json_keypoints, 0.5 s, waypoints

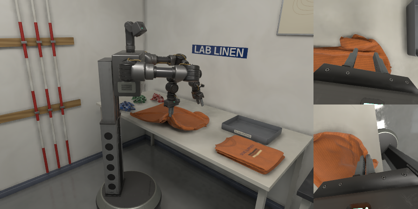R 343 -32 147, 0 0 -100, -73 -68 1, 5. L 606 260 141, 35 21 -91, 46 -89 -3, 46. Base. Camera 286 -1526 736, -3 95 -32, 100 4 1
{"right": {"points": [342.9, -31.4, 266.7, 351.8, -23.4, 146.7, 333.5, -40.5, 146.8]}, "left": {"points": [563.9, 235.0, 251.0, 621.1, 230.9, 140.6, 590.5, 289.4, 142.3]}, "base": [0.0, 0.0, 0.000]}

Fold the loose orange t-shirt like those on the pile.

{"right": {"points": [329.5, -23.2, 267.2, 338.9, -14.3, 147.2, 319.9, -33.1, 147.3]}, "left": {"points": [560.9, 242.3, 251.5, 618.2, 237.5, 141.1, 587.7, 296.0, 142.5]}, "base": [12.4, -0.1, -0.015]}
